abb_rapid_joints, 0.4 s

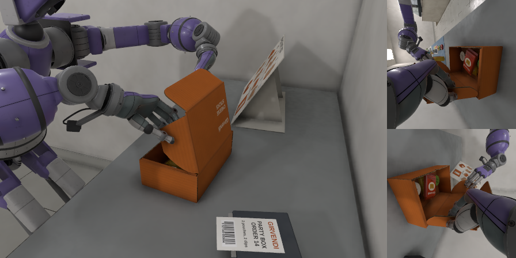R joints 119 61 -84 121 70 -39 -41, 563 -112 1020, 78 0 -62, -3 100 -4, 0, tips 15 43 123, 22 55 125, 5 58 125, -12 60 122. L joints 119 58 -83 94 126 -51 -114, 597 148 1023, 71 -32 -62, 47 88 10, 0, tips 16 -40 123, 22 -52 124, 6 -54 126, -12 -56 121. Torso joints 374. Base. Camera 794 -613 1336, -29 83 -47, 94 34 0
T_ROB_R: MoveAbsJ [118.7,60.6,-83.8,120.8,70.0,-38.7,-40.9], vmax, fine, tool0;
T_ROB_R: g_MoveTo 0.0;
T_ROB_R: Set_thumb [15.2,43.1,123.5];
T_ROB_R: Set_index [21.6,54.7,124.7];
T_ROB_R: Set_middle [4.6,58.1,124.7];
T_ROB_R: Set_ring [-12.5,60.4,121.5];
T_ROB_L: MoveAbsJ [119.4,57.8,-83.2,94.1,126.2,-51.0,-114.1], vmax, fine, tool0;
T_ROB_L: g_MoveTo 0.0;
T_ROB_L: Set_thumb [15.9,-39.7,123.3];
T_ROB_L: Set_index [22.5,-51.5,124.3];
T_ROB_L: Set_middle [5.8,-53.8,125.8];
T_ROB_L: Set_ring [-12.2,-56.3,120.8];
Set_torso [374.5];
Set_base [0.0,0.0,0.0];

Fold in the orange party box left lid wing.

T_ROB_R: MoveAbsJ [115.0,55.5,-80.5,124.6,47.7,-49.0,-13.2], vmax, fine, tool0;
T_ROB_R: Set_thumb [18.8,67.0,111.5];
T_ROB_R: Set_index [20.1,40.6,118.5];
T_ROB_R: Set_middle [4.8,50.6,121.3];
T_ROB_R: Set_ring [-11.6,56.2,119.6];
T_ROB_L: MoveAbsJ [124.2,61.1,-91.1,107.6,105.4,-33.2,-81.2], vmax, fine, tool0;
T_ROB_L: Set_thumb [17.4,-63.6,112.3];
T_ROB_L: Set_index [20.0,-38.7,118.3];
T_ROB_L: Set_middle [5.2,-42.1,119.8];
T_ROB_L: Set_ring [-12.1,-54.7,120.2];
